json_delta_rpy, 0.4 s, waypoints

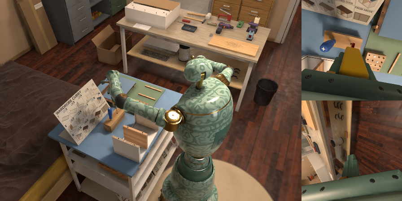R 541 -672 109, 44 -55 -71, -45 55 -71, 0. L 622 233 230, 3 1 -100, 30 -96 0, 42. Base. Camera -575 1053 1562, 51 -51 -69, -70 -71 0

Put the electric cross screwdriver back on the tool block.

{"right": {"position": {"x": -0.1, "y": -0.2, "z": 0.0}}, "left": {"position": {"x": -1.4, "y": 0.9, "z": -10.7}, "rotation": {"roll": 0.1, "pitch": -0.1, "yaw": 0.0}, "grip": 0.01}, "base": {"forward": 0.2, "left": -0.2, "turn_left": 0.0}}
